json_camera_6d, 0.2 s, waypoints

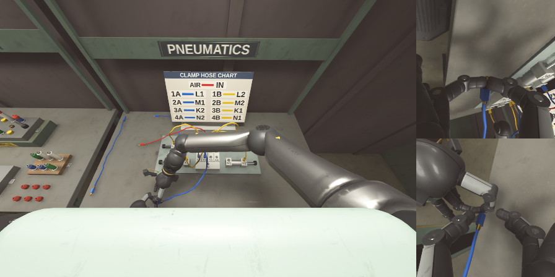R -246 260 655, -50 79 36, -29 -54 79, 31, tips 0 -25 145, 23 103 129, 0 23 147, -23 37 146. L -254 321 686, 36 10 93, -32 -92 22, 0, tips 0 10 129, 23 -91 138, 0 -6 131, -23 -92 138. Base. Head 0 57. Camera 818, 0 -54 -84
{"right": {"position": [-0.246, 0.260, 0.655], "rotation": [-0.818, -0.290, -0.497, -0.287, -0.544, 0.789], "gripper": 0.031, "thumb": [0.000, -0.025, 0.145], "index": [0.023, 0.103, 0.129], "middle": [0.000, 0.023, 0.147], "ring": [-0.023, 0.037, 0.146]}, "left": {"position": [-0.254, 0.321, 0.686], "rotation": [-0.879, 0.371, 0.299, -0.316, -0.923, 0.218], "gripper": 0.000, "thumb": [0.000, 0.010, 0.129], "index": [0.023, -0.091, 0.138], "middle": [0.000, -0.006, 0.131], "ring": [-0.023, -0.092, 0.138]}, "base": [0.000, 0.000, 0.000], "head": [0.000, 0.999]}

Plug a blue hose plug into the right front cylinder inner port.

{"right": {"position": [-0.246, 0.263, 0.654], "rotation": [-0.823, -0.291, -0.489, -0.273, -0.552, 0.788], "gripper": 0.030, "thumb": [0.000, -0.025, 0.145], "index": [0.023, 0.103, 0.129], "middle": [0.000, 0.024, 0.146], "ring": [-0.023, 0.038, 0.147]}, "left": {"position": [-0.254, 0.321, 0.685], "rotation": [-0.891, 0.321, 0.321, -0.279, -0.945, 0.171], "gripper": 0.001, "thumb": [0.000, 0.001, 0.123], "index": [0.023, -0.090, 0.138], "middle": [0.000, 0.009, 0.121], "ring": [-0.023, -0.091, 0.138]}, "base": [0.000, 0.000, 0.000], "head": [0.000, 0.999]}
